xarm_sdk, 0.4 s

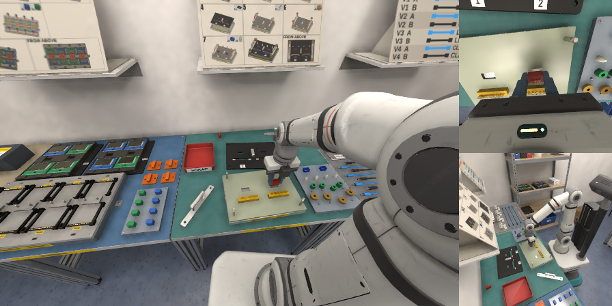R 377 -1 64, 0 0 -100, 21 -98 0, 31. Base. Camera 6 155 549, 73 4 -68, 6 -100 0
arm.set_servo_cartesian([377.3, -1.1, 64.2, -179.8, -0.2, 12.2])
arm.set_gripper_position(239)
base.move(0.0, 0.0, 0.0)

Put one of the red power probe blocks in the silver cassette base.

arm.set_servo_cartesian([376.6, -1.4, 61.6, -179.8, -0.1, 12.3])
arm.set_gripper_position(0)
